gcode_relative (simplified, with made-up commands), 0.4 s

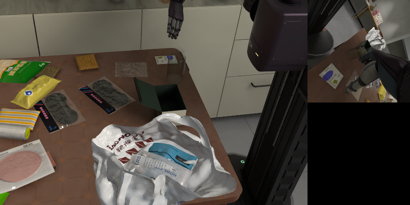R 325 -353 928, 29 2 -96, -7 100 0, 80, tips 12 -7 104, 17 85 105, 4 85 105, -11 85 102, -23 85 87. Base. Camera 631 995 1720, -14 -74 -65, -99 13 6

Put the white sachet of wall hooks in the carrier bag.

G91 G1 X-10.5 Y7.8 Z-31.9 A0.0 B0.0 C0.0 S79.2
